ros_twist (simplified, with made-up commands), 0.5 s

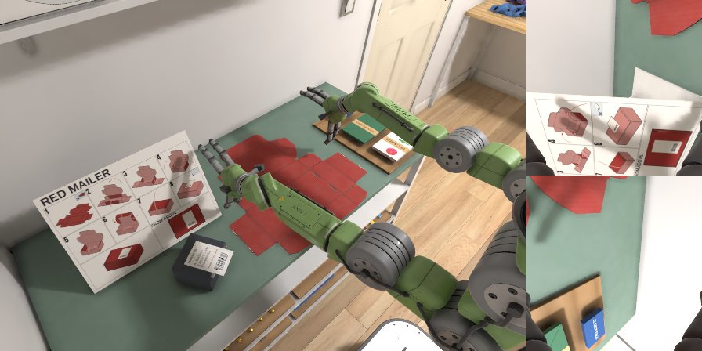R 802 -213 934, 72 1 -70, 70 1 72, 126, tips 18 -101 127, 18 100 130, -18 100 130, -18 -100 130. L 778 242 954, 88 1 -47, -47 -1 -88, 126, tips 18 100 127, 18 -102 129, -18 -102 129, -18 102 129. Base. Camera 149 587 1703, 52 -44 -73, -64 -76 0

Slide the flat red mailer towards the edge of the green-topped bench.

right_twist: {linear: {x: -0.001, y: 0.000, z: -0.046}, angular: {x: 0.00, y: 0.00, z: 0.00}}
right_gripper: {position: 0.126}
right_thumb: {thumb_x: 0.000, thumb_y: 0.000, thumb_z: 0.000}
right_index: {index_x: 0.000, index_y: 0.000, index_z: 0.000}
right_middle: {middle_x: 0.000, middle_y: 0.000, middle_z: 0.000}
right_ring: {ring_x: 0.000, ring_y: 0.000, ring_z: 0.000}
left_twist: {linear: {x: -0.004, y: 0.000, z: -0.043}, angular: {x: 0.00, y: 0.00, z: 0.00}}
left_gripper: {position: 0.126}
left_thumb: {thumb_x: 0.000, thumb_y: 0.000, thumb_z: 0.000}
left_index: {index_x: 0.000, index_y: 0.000, index_z: 0.000}
left_middle: {middle_x: 0.000, middle_y: 0.000, middle_z: 0.000}
left_ring: {ring_x: 0.000, ring_y: 0.000, ring_z: 0.000}
cmd_vel: {linear: {x: 0.000, y: 0.000}, angular: {z: 0.000}}
